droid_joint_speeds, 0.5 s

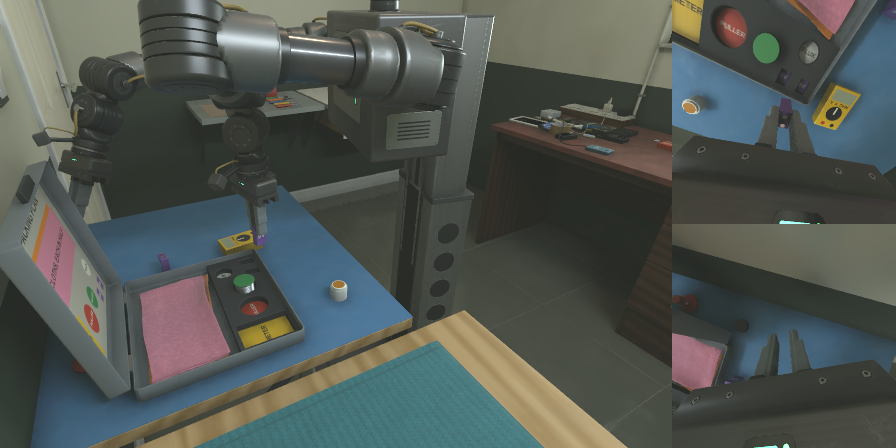R joints 90 -3 -101 45 -52 4 -81, 737 28 945, 37 34 -87, 68 -74 0, 16. L joints 101 18 -112 133 -70 -5 48, 368 143 913, 0 0 -100, 43 -90 0, 16. Torso joints 739. Base. Camera 399 891 1329, -23 -84 -49, -96 26 0

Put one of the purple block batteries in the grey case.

[0.00, 0.00, 0.00, 0.01, 0.00, 0.00, 0.00, 0.86, -0.06, 0.11, -0.04, -0.08, 0.01, -0.06, -0.55, 1.00, 0.000, 0.000, 0.000, 0.000]
